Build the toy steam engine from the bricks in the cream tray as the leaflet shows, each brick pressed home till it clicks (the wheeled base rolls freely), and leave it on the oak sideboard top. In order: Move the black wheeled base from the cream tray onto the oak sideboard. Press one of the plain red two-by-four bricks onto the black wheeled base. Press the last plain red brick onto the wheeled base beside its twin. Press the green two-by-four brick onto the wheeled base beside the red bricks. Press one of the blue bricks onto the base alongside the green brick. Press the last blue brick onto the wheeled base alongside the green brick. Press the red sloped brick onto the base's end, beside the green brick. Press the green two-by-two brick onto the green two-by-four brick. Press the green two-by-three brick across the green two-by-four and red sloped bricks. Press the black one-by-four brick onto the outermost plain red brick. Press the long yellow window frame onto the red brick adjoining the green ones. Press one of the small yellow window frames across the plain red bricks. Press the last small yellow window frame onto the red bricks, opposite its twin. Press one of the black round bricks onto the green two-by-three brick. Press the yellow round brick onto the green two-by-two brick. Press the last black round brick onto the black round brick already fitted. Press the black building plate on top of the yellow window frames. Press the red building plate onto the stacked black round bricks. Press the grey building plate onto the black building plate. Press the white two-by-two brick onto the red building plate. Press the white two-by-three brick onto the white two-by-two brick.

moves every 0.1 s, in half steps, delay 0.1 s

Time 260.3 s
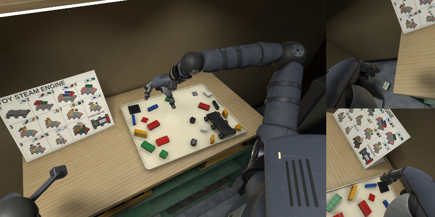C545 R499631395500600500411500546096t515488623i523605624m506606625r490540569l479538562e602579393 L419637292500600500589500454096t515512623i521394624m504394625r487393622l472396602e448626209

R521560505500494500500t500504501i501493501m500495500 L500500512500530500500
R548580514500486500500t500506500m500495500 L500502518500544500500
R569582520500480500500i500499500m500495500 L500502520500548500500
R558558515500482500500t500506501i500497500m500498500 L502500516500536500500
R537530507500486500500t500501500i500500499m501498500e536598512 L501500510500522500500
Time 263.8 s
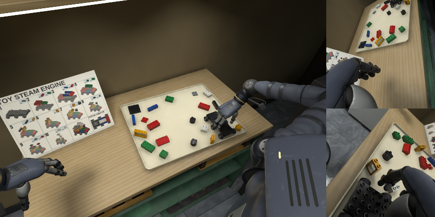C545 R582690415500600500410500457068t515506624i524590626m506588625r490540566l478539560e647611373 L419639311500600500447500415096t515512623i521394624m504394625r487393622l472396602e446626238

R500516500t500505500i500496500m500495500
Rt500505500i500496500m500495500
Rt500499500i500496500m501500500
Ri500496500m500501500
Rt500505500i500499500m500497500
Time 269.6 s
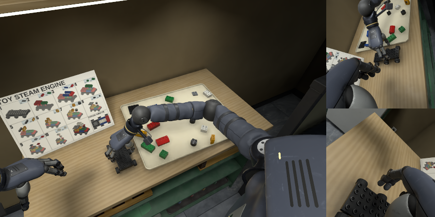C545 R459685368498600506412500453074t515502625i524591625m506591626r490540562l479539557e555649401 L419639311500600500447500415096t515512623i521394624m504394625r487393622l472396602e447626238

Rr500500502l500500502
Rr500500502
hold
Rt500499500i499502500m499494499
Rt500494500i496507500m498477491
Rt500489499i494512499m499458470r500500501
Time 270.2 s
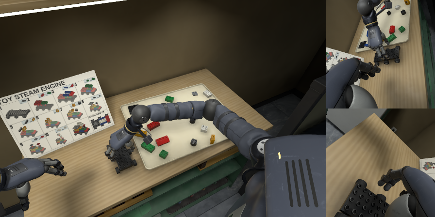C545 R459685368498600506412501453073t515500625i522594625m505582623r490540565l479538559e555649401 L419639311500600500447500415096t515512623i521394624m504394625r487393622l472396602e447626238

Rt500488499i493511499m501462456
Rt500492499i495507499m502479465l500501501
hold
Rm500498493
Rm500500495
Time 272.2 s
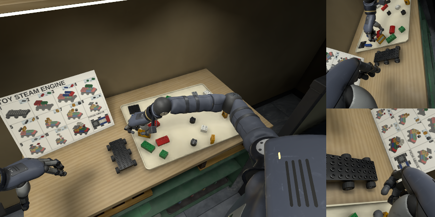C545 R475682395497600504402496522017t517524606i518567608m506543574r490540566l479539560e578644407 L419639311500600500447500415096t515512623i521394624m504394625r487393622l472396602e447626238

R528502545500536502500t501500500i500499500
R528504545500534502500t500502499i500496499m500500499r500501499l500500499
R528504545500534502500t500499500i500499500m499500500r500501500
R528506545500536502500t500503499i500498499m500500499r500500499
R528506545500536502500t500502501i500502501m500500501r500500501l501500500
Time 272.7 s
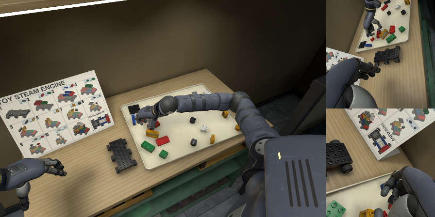C545 R483683408496600505415494553013t517526606i518565607m506543574r490541566l478539559e585643407 L419639311500600500447500415096t515512623i521394624m504394625r487393622l472396602e447626238

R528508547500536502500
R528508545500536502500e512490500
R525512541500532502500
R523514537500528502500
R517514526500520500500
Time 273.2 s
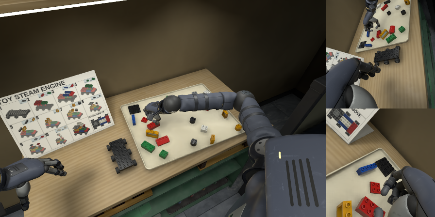C545 R490686419495600506436493577012t517528607i518566608m506543575r490540566l479539559e589642407 L419639311500600500447500415096t515512623i521394624m504394625r487393622l472396602e447626238

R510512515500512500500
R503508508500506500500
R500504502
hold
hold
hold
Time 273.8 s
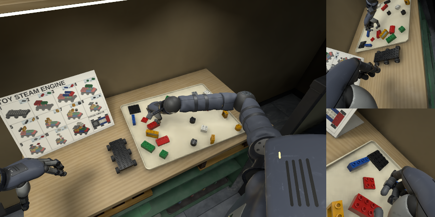C545 R492688422496600506441493580012t517528607i518566608m506543575r490540566l479539559e589642407 L419639311500600500447500415096t515512623i521394624m504394625r487393622l472396602e447626238

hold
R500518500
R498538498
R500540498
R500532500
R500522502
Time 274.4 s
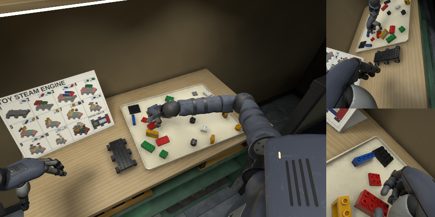C545 R491695421496600506441493580012t517528607i518566608m506543575r490540566l479539559e589645406 L419639311500600500447500415096t515512623i521394624m504394625r487393622l472396602e447626238

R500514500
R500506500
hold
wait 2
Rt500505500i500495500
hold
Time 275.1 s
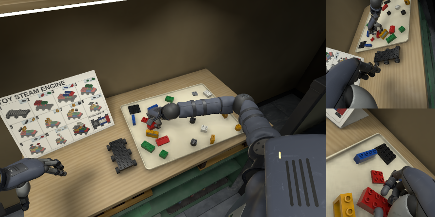C545 R491697422496600506441493580011t517529607i518565608m506543575r490540566l479539559e589645406 L419639311500600500447500415096t515512623i521394624m504394625r487393622l472396602e446626238

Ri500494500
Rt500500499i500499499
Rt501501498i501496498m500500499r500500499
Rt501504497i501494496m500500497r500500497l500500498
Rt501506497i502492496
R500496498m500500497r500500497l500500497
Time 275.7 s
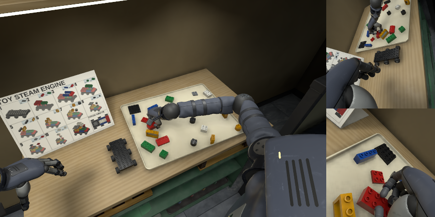C545 R491697422496600506441493580007t518531606i518562608m506543572r490540564l479539558e589645406 L419639311500600500447500415096t515512623i521394624m504394625r487393622l472396602e446626238

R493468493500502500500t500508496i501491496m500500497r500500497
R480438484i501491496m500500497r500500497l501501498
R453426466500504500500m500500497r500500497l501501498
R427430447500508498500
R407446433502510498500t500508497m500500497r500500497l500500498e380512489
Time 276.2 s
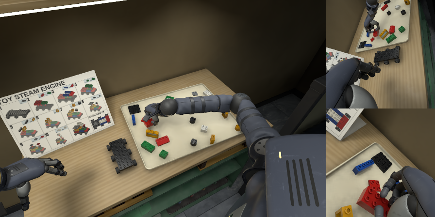C545 R484684416496600506443493582007t518531606i518562608m506543568r490540560l479540555e577646406 L419639311500600500447500415096t515512623i521394624m504394625r487393622l472396602e446626238

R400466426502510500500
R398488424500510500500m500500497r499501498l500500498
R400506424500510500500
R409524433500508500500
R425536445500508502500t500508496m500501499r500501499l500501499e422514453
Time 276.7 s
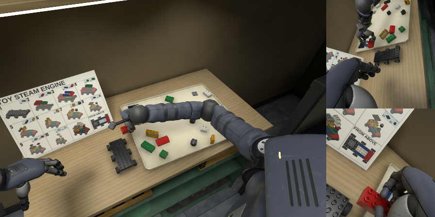C545 R457680396497600506451493587007t518531607i518562608m506543564r490541557l479541552e544651396 L419639311500600500447500415096t515512623i521394624m504394625r487393622l472396602e447625238

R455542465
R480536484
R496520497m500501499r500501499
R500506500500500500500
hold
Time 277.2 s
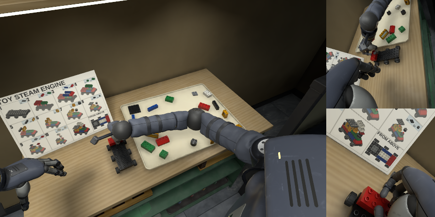C545 R448688390497600506453493588008t518531607i518562608m506545563r490542556l478542551e538653391 L419639311500600500447500415096t515512623i521394624m504394625r487393622l472396602e447626238

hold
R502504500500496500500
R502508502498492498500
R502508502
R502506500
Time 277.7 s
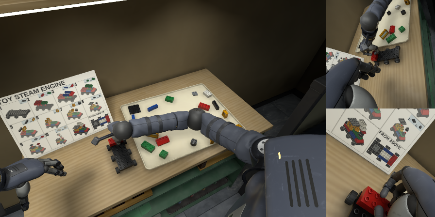C545 R448689390497600505450494587008t518531607i518562608m506545562r490542556l478542551e539654392 L419639311500600500447500415096t515512623i521394624m504394625r487393622l472396602e447626238

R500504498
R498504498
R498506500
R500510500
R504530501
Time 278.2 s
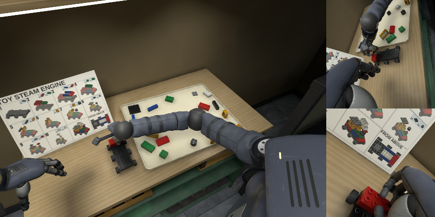C545 R448690390497600505450494587008t518531607i518562608m506545562r490542556l478542551e539654392 L419639311500600500447500415096t515512623i521394624m504394625r487393622l472396602e447626238

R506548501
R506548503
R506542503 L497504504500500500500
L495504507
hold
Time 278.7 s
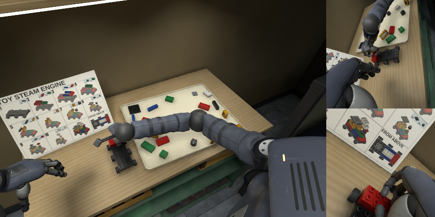C545 R448691390495600506450493586008t518532604i518564607m506545562r490542556l478542551e540655391 L419639310500600500447500415096t515512623i521394624m504394625r487393622l472396602e446626238

hold
R502520502500500496500t500505499i501491498
R500502500t500502500i500497500
R498498502t500499500i500501500
R502494504t500498499i500502499
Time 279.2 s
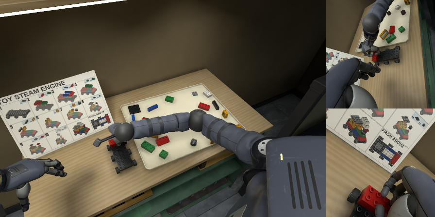C545 R448691390497600505450494586008t518532605i518564607m506545562r490542556l478542551e539655391 L419639311500600500447500415096t515512623i521394624m504394625r487393622l472396602e446626238

R522480511500504498500e514486514
R543466525500510500500e527480525
R574468543500518500500t500499501i500501501m500499503r500499502l500499501
R598478558500524500500t500498502m500498507r500499504l501497503
R609486565500528500500m500498507l500498505
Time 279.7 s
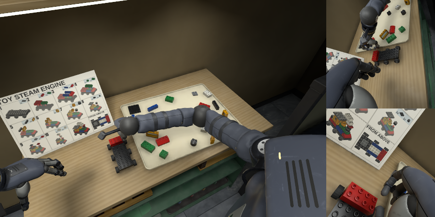C545 R461685397498600506459494591011t518529605i518566607m506544564r490542557l478541552e550652398 L419639311500600500447500415096t515512623i521394624m504394625r487393622l472396602e446626238

R613490567500528500500m500500507r500499506
R613494567500528500500m500500505l500500502e597482532
R611494565500528498500r500499505l501500502e596478526
R611496565500528498500m500500502r500500502e593474519
R611498565500528498500r500500502l500500502e596468514
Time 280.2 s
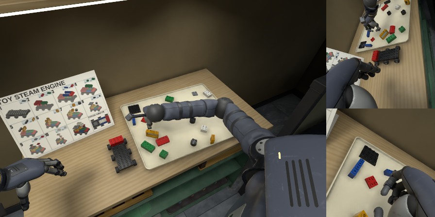C545 R491683415499600506484493598012t518528606i518566608m506543573r490540565l479539557e577647406 L419639311500600500447500415096t515512623i521394624m504394625r487393622l472396602e446626238

R611498567500528500500l500500502
R611498567500528500500
R611500565500528498500
R611500565500528498500
R611502565500528500500
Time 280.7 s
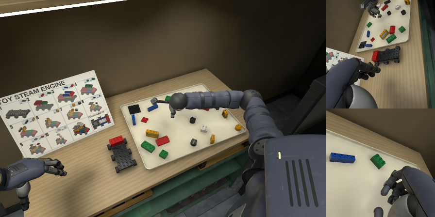C545 R522683433501600506510494599012t518528606i518566608m506543574r490540566l479539559e602635406 L419639311500600500447500415096t515512623i521394624m504394625r487393622l472396602e446626238

R611502565500528500500
R611504565502528500500
R609506563502526500500
R600510560500524498500
R587512552500522498500
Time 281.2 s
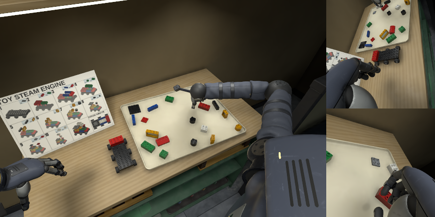C545 R552684450502600507535493593012t518528606i518566608m506543574r490540566l479539559e619619400 L419639311500600500447500415096t515512623i521394624m504394625r487393622l472396602e446626238

R563516536500516500500
R539516521500510500500
R515508510
R504502503
hold
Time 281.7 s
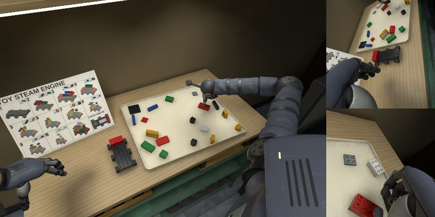C545 R564687457503600506545493589012t518528606i518566608m506543574r490540566l479539559e621616398 L419639311500600500447500415096t515512623i521394624m504394625r487393622l472396602e446626238

hold
R500522498
R500540498
R498542500502502500500
R498532500
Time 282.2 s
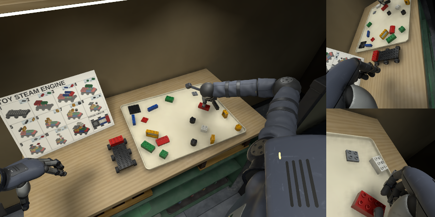C545 R564694457503600507545492589012t518528606i518566608m506543574r490540566l479539559e620618399 L419639311500600500447500415096t515512623i521394624m504394625r487393622l472396602e446626238

R500524498500500500500
R502514500
R500506500
R500502500
hold
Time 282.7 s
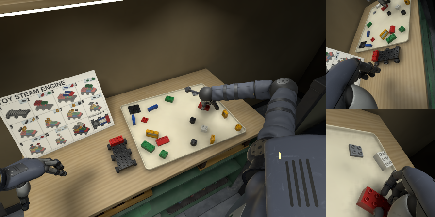C545 R564698457503600507545492589012t518528606i518566608m506543574r490540566l479539559e619620400 L419639311500600500447500415096t515512623i521394624m504394625r487393622l472396602e446626238

hold
Rt500504500i500496500
Rt500505500i500495500
Ri500495500
Rt500501500
Rt500500499i501497498m500500499r500500499
Rt500503498i501494497m500500497r500500497l500501498
